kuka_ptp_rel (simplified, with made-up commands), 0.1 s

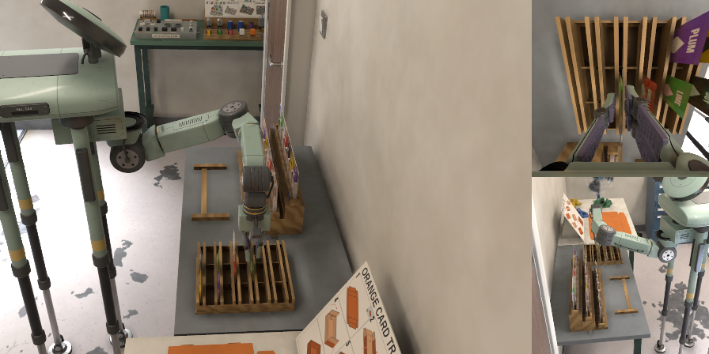R joints 6 109 89 94 71 90 0, 533 -428 99, 0 0 -100, -98 17 0, 14. Torso joints 608. Base. Camera 222 -1566 1108, 24 81 -54, 97 -26 4

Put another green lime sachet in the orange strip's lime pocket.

PTP_REL {A1 0.06, A2 -0.07, A3 0.08, A4 -0.15, A5 0.02, A6 0.00, A7 0.11}
GRIP(0.0)
